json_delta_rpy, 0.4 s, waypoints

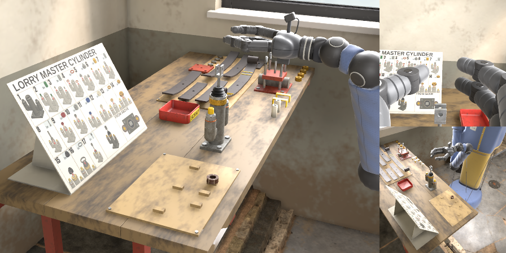R 687 -152 324, 93 -36 2, -36 -93 -1, 36, tips 0 -30 177, 15 28 178, -15 29 178. Base. Camera 775 1106 629, 2 -91 -41, -100 -3 2

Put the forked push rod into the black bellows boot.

{"done": true}
